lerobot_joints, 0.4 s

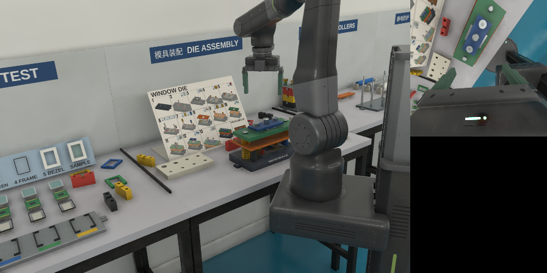R joints 39 8 102 0 70 51, 276 -261 286, 0 0 -100, -100 0 0, 110. Torso joints 463. Base. Camera -31 966 600, 38 -86 -35, -92 -38 -7
{"j1.pos": 39.2, "j2.pos": 7.7, "j3.pos": 101.8, "j4.pos": -0.2, "j5.pos": 70.2, "j6.pos": 50.9, "grip.pos": 100, "t1.pos": 463.5, "forward.pos": 0.0, "left.pos": 0.0, "turn_left.pos": 0.0}

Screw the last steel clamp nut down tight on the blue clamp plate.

{"done": true}
